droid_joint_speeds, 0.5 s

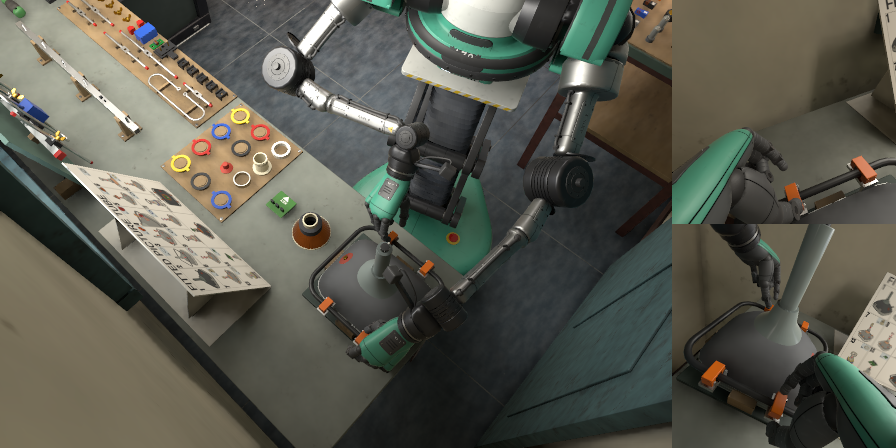R joints 53 32 -76 121 15 -91 101, 428 -1 117, 8 25 -96, 95 -31 0, 21, tips 15 22 124, 15 72 125, 6 43 74, -10 40 66, -21 40 59. L joints 67 11 -52 43 69 -50 6, 684 28 117, -13 -39 -91, -95 30 0, 22, tips 15 -21 125, 15 -73 126, 6 -43 74, -10 -40 66, -21 -40 59. Torso joints 267. Base. Camera 932 95 1152, -40 -19 -90, -42 91 0

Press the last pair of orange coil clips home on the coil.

[-0.05, -0.02, -0.06, 0.02, -0.08, -0.02, 0.05, 0.78, 0.000, 0.000, 0.000, 0.000, 0.000, 0.000, 0.000, 0.000, 0.000, 0.000, 0.000, 0.000, -0.001, -0.002, 0.001, 0.11, -0.17, -0.10, -0.26, -0.16, 0.07, -0.03, 0.77, 0.000, 0.000, 0.000, 0.000, 0.000, -0.002, 0.000, 0.000, 0.000, 0.000, 0.000, 0.000, 0.000, 0.000, 0.000, 0.000, 0.000, 0.000, 0.000]
